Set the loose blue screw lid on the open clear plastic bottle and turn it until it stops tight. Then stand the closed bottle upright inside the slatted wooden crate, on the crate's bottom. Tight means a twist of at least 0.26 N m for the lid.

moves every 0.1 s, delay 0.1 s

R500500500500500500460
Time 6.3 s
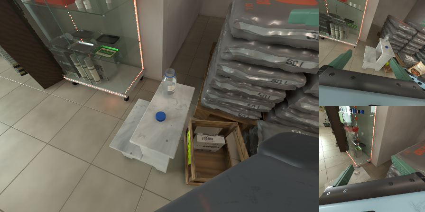C553 R576517331451526583578471555110e634572277 L380553235544530585590486458110e401580143

R496505504499497497460
R489514511498493493460
R480524518498489489470
R472531521498484485500
R467535521498481483500
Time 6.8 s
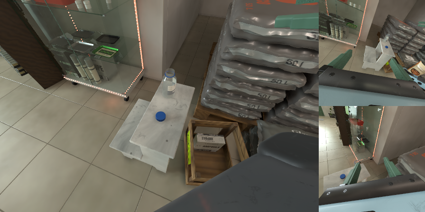C553 R570524337445534576567463565066e635572277 L380553235544531585590486458110e401580143

R464536519499480483500
R461536516501479483500
R460535512502478483500
R466529507501481487500
R478519503501487491500
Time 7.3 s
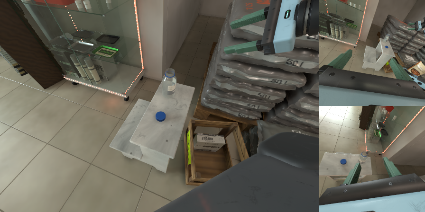C553 R548544345434555551520448583066e640554282 L380553235544531585590486458110e401580143

R485512501501491494500
R486510501501492495500e502474505
R487510501501492496500e499476506
R489510502501493496500e497492508
R485514501502491494500e485517519
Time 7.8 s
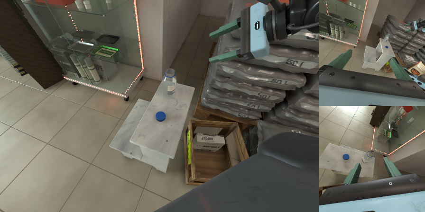C553 R541551346432561541502445584066e640542285 L380553235544531585590486458110e401580143

R474522500503485490500e471538532
R465529498504479487500
R461533495505476485500
R461534492506474484500
R463535490506472483500
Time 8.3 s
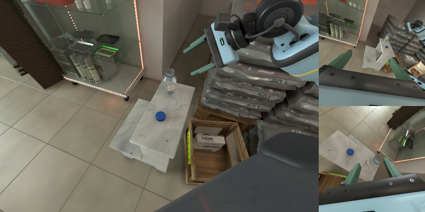C553 R523566344437575521457444571066e619560303 L380553235544531585590487458110e401580143

R466536489507472483500
R469537488507472484500
R473537487507472484500
R478536487506472483500e467500515
R483535488506472483500
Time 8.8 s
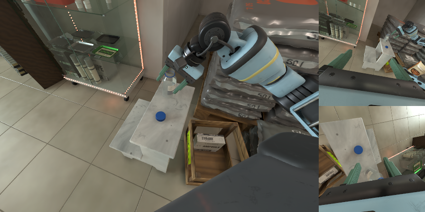C553 R508584338454589504417456534066e602566312 L380553235544531585590487458110e401580143

R488535490507472483500
R492535491506472483500
R497533494505472483500
R501531497505473483500
R504525499504478485500
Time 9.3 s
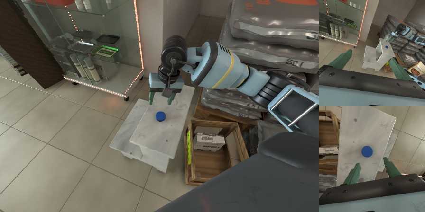C553 R503603334485599498403485481066e586566317 L380553235544531585590486458110e401580143

R504518499503484488500
R503509500502491493500
R501503500
hold
hold
R499507496
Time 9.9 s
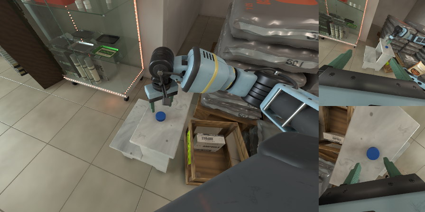C553 R504609333500600500408500461066e579566318 L380553235544531585590487458110e401580143

R499516493
R500522492
R500524494
R500522497
R499517499500500500460
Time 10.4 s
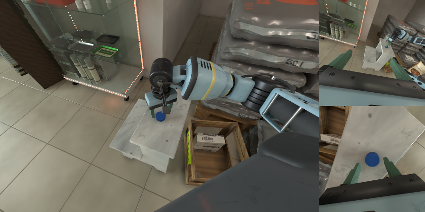C553 R504618330500600500408500461066e580569316 L380553235544531585590486458110e401580143

R500510500500500500460
R500504500500500501460
R500501500500500501460
R500501500500500500490
R500501500500500500490
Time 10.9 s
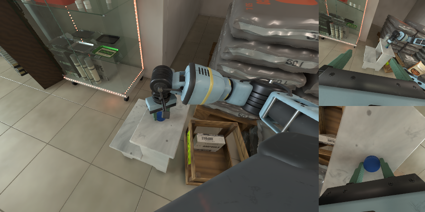C553 R504622330500600500408500461045e580571315 L380553235544530585590487458110e401580143

R500501500500500500490
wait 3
R500490500500499500500
R501476501500498500500
R501462501500498500500
R501454501500497500500
R500450503500496500500e499466512
